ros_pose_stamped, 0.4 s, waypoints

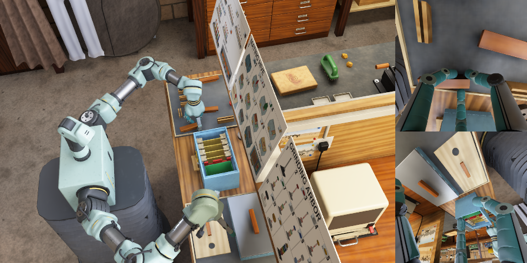R 484 -321 229, 13 34 -93, -50 84 23, 101, tips 0 -109 130, 29 16 146, -29 17 147. L 504 245 28, 0 0 -100, 78 63 0, 33, tips 0 17 146, 15 -9 146, -34 -20 147. Base. Camera 414 -936 1527, 5 60 -80, 98 -16 -7
right_pose: {position: {x: 0.4844, y: -0.3210, z: 0.2292}, orientation: {x: -0.243, y: 0.952, z: 0.151, w: 0.109}}
right_gripper: {position: 0.1012}
right_thumb: {thumb_x: 0.0000, thumb_y: -0.1094, thumb_z: 0.1301}
right_index: {index_x: 0.0290, index_y: 0.0164, index_z: 0.1463}
right_middle: {middle_x: -0.0287, middle_y: 0.0166, middle_z: 0.1468}
left_pose: {position: {x: 0.5040, y: 0.2453, z: 0.0277}, orientation: {x: -0.431, y: -0.902, z: 0.002, w: 0.001}}
left_gripper: {position: 0.0328}
left_thumb: {thumb_x: 0.0000, thumb_y: 0.0170, thumb_z: 0.1464}
left_index: {index_x: 0.0149, index_y: -0.0086, index_z: 0.1464}
left_middle: {middle_x: -0.0337, middle_y: -0.0197, middle_z: 0.1465}
base: {forward: 0.0000, left: 0.0000, turn_left: 0.000}

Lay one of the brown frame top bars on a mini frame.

right_pose: {position: {x: 0.4841, y: -0.3209, z: 0.2294}, orientation: {x: -0.243, y: 0.952, z: 0.151, w: 0.109}}
right_gripper: {position: 0.1017}
right_thumb: {thumb_x: 0.0000, thumb_y: -0.1099, thumb_z: 0.1305}
right_index: {index_x: 0.0291, index_y: 0.0166, index_z: 0.1463}
right_middle: {middle_x: -0.0282, middle_y: 0.0164, middle_z: 0.1466}
left_pose: {position: {x: 0.5045, y: 0.2455, z: 0.0263}, orientation: {x: -0.431, y: -0.902, z: 0.002, w: 0.000}}
left_gripper: {position: 0.0178}
left_thumb: {thumb_x: 0.0000, thumb_y: 0.0080, thumb_z: 0.1464}
left_index: {index_x: 0.0079, index_y: -0.0046, index_z: 0.1464}
left_middle: {middle_x: -0.0267, middle_y: -0.0147, middle_z: 0.1465}
